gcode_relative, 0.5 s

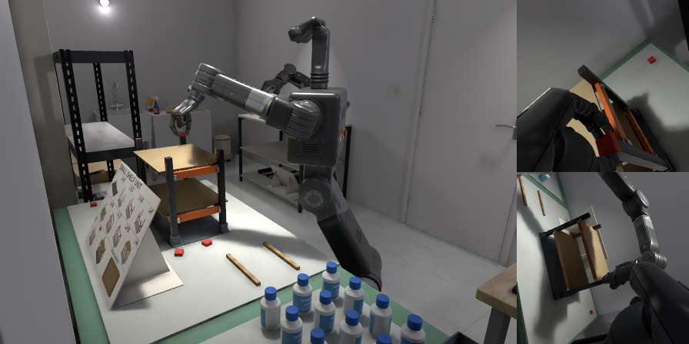R 303 -374 409, 46 30 -84, -6 95 30, 96, tips 15 -12 123, 23 106 124, 7 106 125, -10 40 66, -21 39 59. L 547 9 321, -1 0 -100, -62 -78 0, 23, tips 15 -27 125, 24 -65 126, 6 -65 126, -10 -40 61, -21 -40 55. Base. Camera -205 1264 598, 30 -90 -30, -95 -32 0

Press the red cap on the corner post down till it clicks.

T1 G91 G1 X0.6 Y0.2 Z-0.1
T2 G91 G1 X-0.2 Y0.0 Z1.1 A0.0 B0.0 C0.0 S23.6
T2 M100 (thumb) -1.1 7.8 1.2
T2 M100 (index) 0.6 -4.8 0.9
T2 M100 (middle) 0.1 -4.3 1.1
T2 M100 (ring) 0.2 -0.7 -1.0
T2 M100 (little) -1.2 -0.3 -0.2
